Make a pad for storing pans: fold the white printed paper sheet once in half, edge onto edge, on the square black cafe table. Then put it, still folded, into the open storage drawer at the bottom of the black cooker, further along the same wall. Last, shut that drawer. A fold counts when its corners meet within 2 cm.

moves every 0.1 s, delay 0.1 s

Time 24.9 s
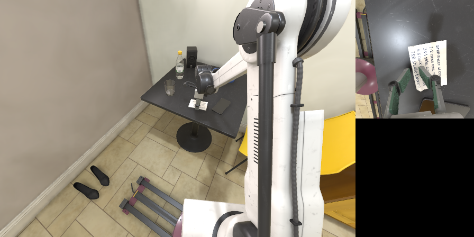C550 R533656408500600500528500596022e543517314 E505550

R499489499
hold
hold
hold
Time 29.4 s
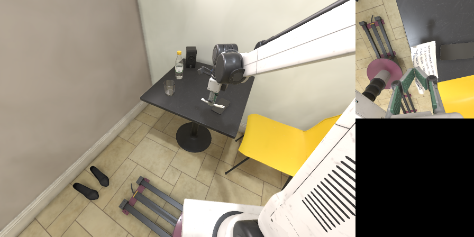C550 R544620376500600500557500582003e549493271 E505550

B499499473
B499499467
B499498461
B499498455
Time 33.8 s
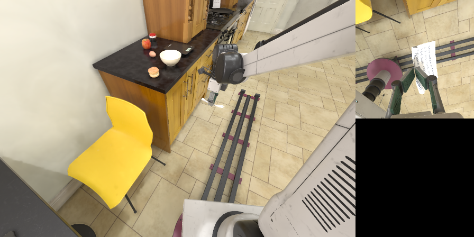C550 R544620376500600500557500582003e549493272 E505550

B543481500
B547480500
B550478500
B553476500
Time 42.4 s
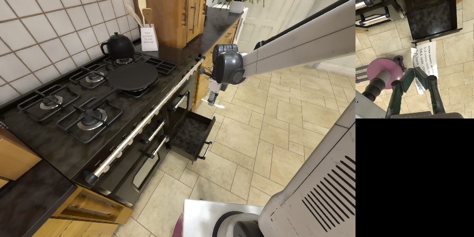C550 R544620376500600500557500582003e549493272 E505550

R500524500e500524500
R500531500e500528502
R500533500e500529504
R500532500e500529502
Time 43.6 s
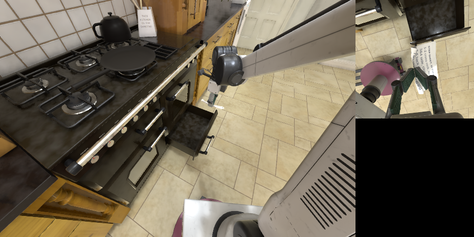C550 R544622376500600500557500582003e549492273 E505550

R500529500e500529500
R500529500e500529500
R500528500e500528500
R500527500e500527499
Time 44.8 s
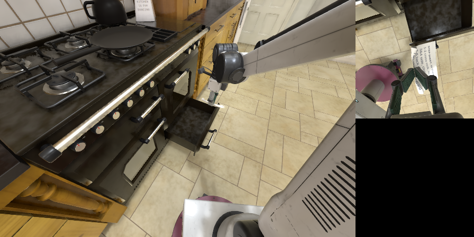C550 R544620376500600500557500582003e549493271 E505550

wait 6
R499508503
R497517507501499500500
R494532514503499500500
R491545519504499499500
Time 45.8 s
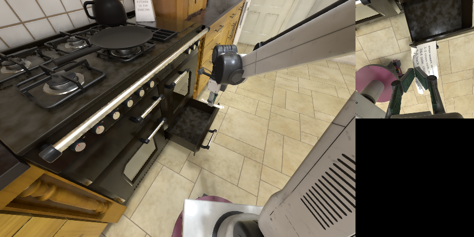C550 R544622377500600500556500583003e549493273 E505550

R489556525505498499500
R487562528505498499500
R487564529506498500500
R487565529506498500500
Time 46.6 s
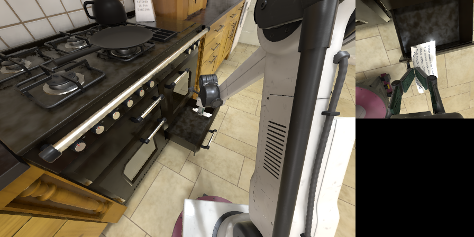C550 R536659394501599512553490584003e544511307 E505550

R487566529505498499500
R487566529506498500500
R487566529506498500500
R487566528506498499500
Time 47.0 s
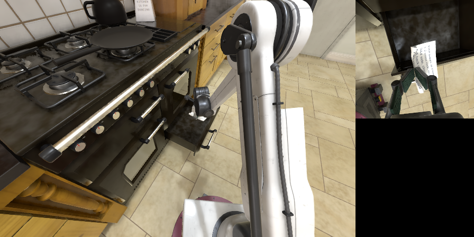C550 R532681404502598518551484584003e540527323 E505550

R489566524505498499500
R493565520504498499500
R497565515504499499500
R500565510
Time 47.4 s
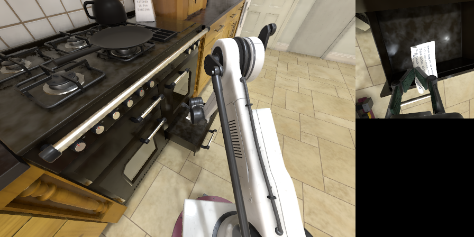C550 R528703412502597524549478584003e536546336 E505550

R501565507503500499500
R502564505502500499500
R501560502
R500554499500500500500
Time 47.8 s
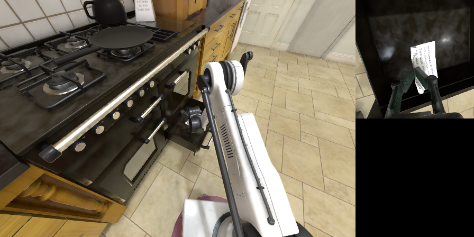C550 R528724415503596527548475584003e535565344 E505550

R497545494498500501500
R495536491496500502500
R493528488494500503500
R492522486493500504500
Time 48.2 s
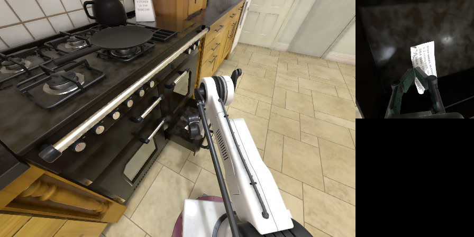C550 R528740414502597526548476584003e534580348 E505550

R493516486493500504500
R494510488494500503533
R496505493
R498502496
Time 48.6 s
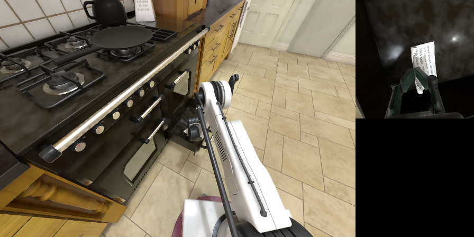C550 R526745410499598520549484585003e534585349 E505550

hold
hold
hold
R499494500
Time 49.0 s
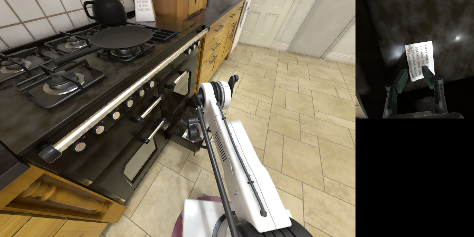C550 R525746409498598517549486586036e534585349 E505550

R499486500
R500473500
R501462500
R505454501499500501500
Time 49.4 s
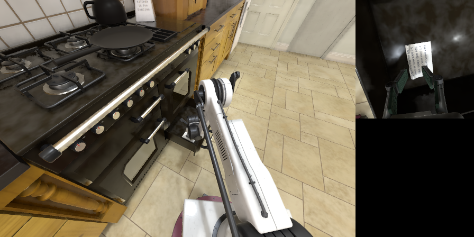C550 R525741409498598517549486586036e534581348 E505550

R510452502497500502491
R523457504494500503500
R537464506490500505486
R550471508487499507500
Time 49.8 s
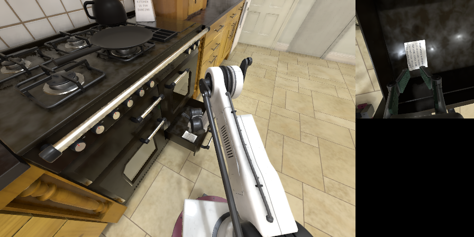C550 R529726410496599513550491586025e537568345 E505550

R559476509485499508493
R563480508484499508500
R565483504484499508494
R565488495485499506500
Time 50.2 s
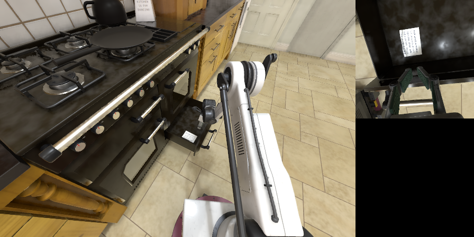C550 R548718412487599496549509587012e552564345 E505550

R565493486486499504492
R564498477487499502500
R561502471487499500500
R554507471489499500500
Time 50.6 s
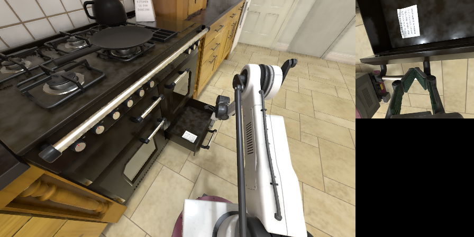C550 R569716408482597481547525585000e566566345 E505550

R545512475491499499500
R531519483493499499500
R519525490
R510530495
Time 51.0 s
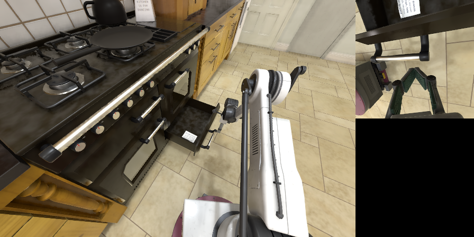C550 R583720400483594471546533582000e575571344 E505550

R506530497
R503525498
R501518499
R500510500
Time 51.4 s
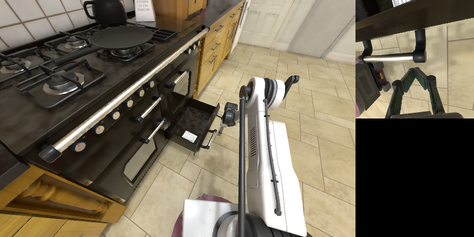C550 R585729399483594470546534582000e577580346 E505550

R500505500
hold
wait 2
R498500501
R495500503
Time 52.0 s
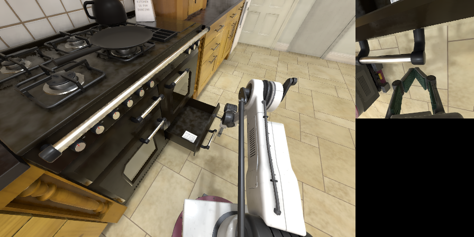C550 R585731399483594470546534582000e577582346 E505550

R491500505501500500500
R487500507
R482500510503501501500
R476500513504501501500
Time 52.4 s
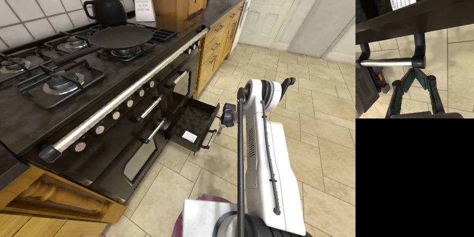C550 R583731400483594471546534582000e576582347 E505550

R468500517506501501500
R461500521507501500500
R457499524509501500500
R454499525509501500500
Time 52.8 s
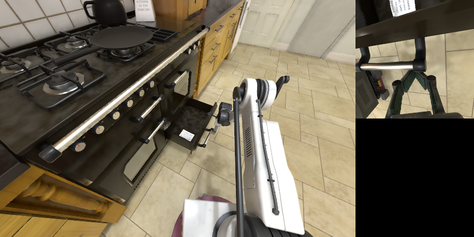C550 R573731405482596476547529583000e571581347 E505550

R453499525510501500500
R452500526510501500500
R452500526510501501500
R453500526510501501500
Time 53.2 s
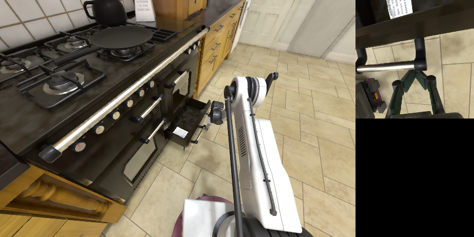C550 R558731413483598486548520585000e562580349 E505550

R453500525510501501500
R453500525510501501500
R452499526510501501500
R452499526510501501500
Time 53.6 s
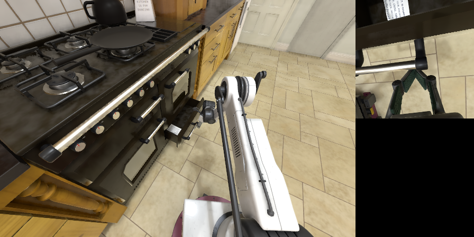C550 R543731422482598497549512587000e553580349 E505550

R454499525509500501500
R457500523508500501500
R463500520506500501500
R470500516505500501500
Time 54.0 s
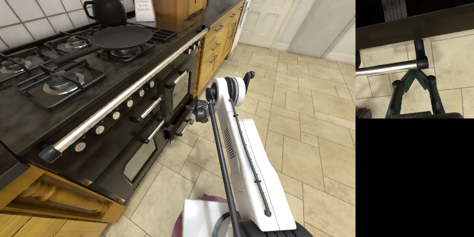C550 R528731430481598507549503587000e545581349 E505550

R477500512
R483500510502500502500
R486500508
R488500507501500502500
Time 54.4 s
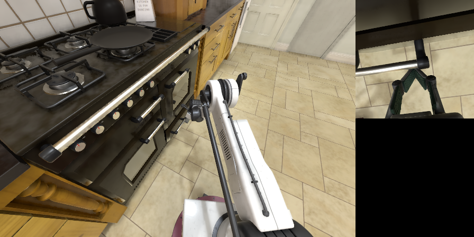C550 R520731435480597511549500587000e540583349 E505550

R491500505
R494500504
R495500503
hold
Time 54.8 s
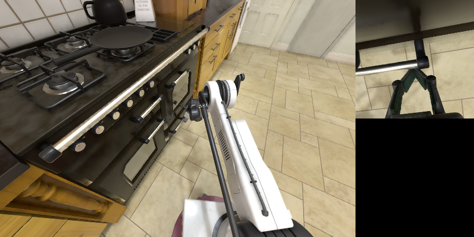C550 R517731436479597512549501587000e539584349 E505550

hold
R499500501
R503500499
R511498495
R518494490501500500540
R525487487501500500540
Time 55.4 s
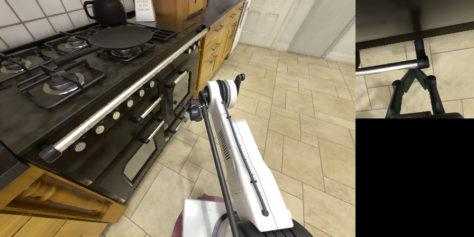C550 R518731436478597512549500587000e539583349 E505550

R526479485500500500540
R527471485500500500540
R527466485500500500540
R525464486500500500540
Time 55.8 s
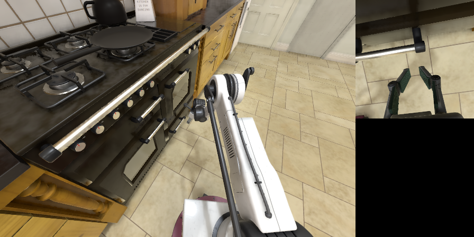C550 R526725431478597513549500587030e544575348 E505550

R523465487500500500540
R519472489499500500540
R513479492499500500528
R508488495
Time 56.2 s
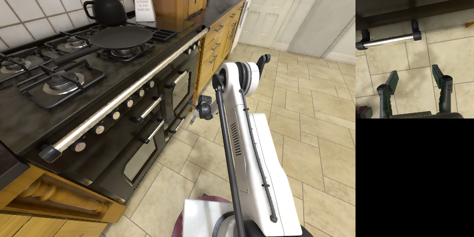C550 R533714427478597513549500587087e549563345 E505550

R504494498500500500500
hold
hold
hold
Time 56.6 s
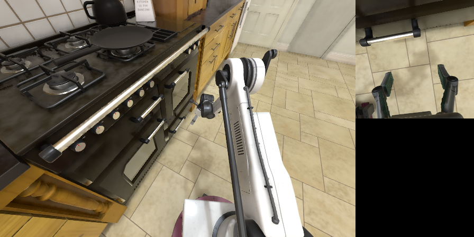C550 R535711426478597512549500587101e550560344 E505550

hold
hold
hold
hold
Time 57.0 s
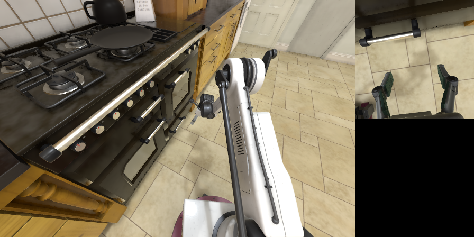C550 R535711426478597512549500587101e550560344 E505550

hold
hold
hold
hold
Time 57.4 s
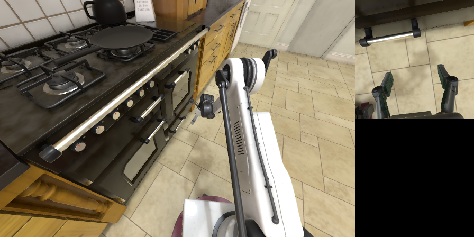C550 R535711426478597512549500587101e550560344 E505550

done
